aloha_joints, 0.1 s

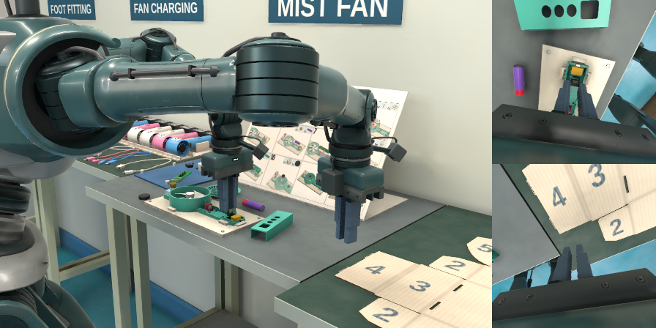R joints 106 64 -118 104 -86 76 -144, 439 -339 98, 0 0 -100, 3 -100 0, 10. L joints 95 14 -113 100 -89 68 9, 401 13 45, 0 0 -100, -97 -26 0, 14. Torso joints 371. Base. Camera -109 -980 452, 47 84 -27, 87 -49 0
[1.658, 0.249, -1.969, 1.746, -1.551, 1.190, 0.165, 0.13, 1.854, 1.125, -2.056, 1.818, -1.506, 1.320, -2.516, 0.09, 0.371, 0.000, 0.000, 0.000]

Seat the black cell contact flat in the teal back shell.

[1.652, 0.245, -1.972, 1.739, -1.556, 1.187, 0.164, 0.00, 1.854, 1.125, -2.056, 1.818, -1.506, 1.320, -2.517, 0.09, 0.371, 0.000, 0.000, 0.000]
